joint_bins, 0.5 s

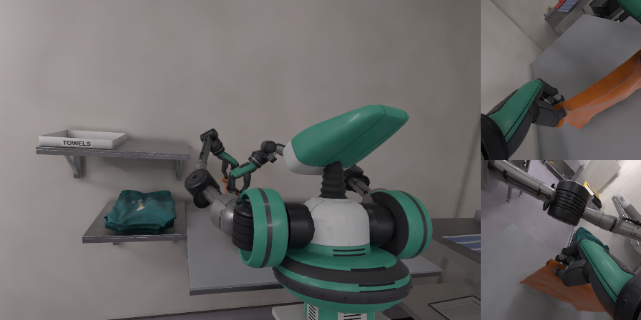R joints 116 9 -78 88 108 -67 -8, 417 177 1032, -1 1 -100, 0 100 1, 0, tips 17 41 123, 26 57 126, 5 56 126, -13 50 122, -27 52 110. L joints 103 24 -49 46 96 -105 -63, 630 172 1033, 1 1 -100, 1 100 1, 1, tips 16 -42 123, 21 -59 126, 3 -56 125, -13 -51 122, -28 -53 109. Torso joints 163. Base. Camera -509 410 1354, 95 -24 -19, -22 -97 9

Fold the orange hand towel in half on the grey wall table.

112 152 129 155 121 144 127 1 128 128 128 127 127 128 128 128 128 128 128 128 128 128 128 120 125 124 142 122 136 136 0 128 128 128 128 128 128 128 128 128 128 128 128 128 128 128 128 128 128 128
